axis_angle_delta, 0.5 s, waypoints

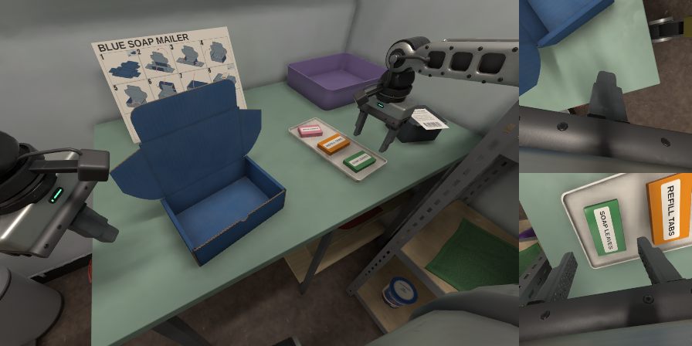R 460 -473 95, 0 -1 -100, 98 20 0, 74. L 341 129 163, 6 -17 -98, -90 42 -13, 0. Base. Head -20 46. Camera 116 -28 451, 66 -24 -72, -34 -94 0

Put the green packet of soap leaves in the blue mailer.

right position: 0.0 0.0 -7.6; gripper: 7.0
left gripper: 0.0
head: 0.1 0.0
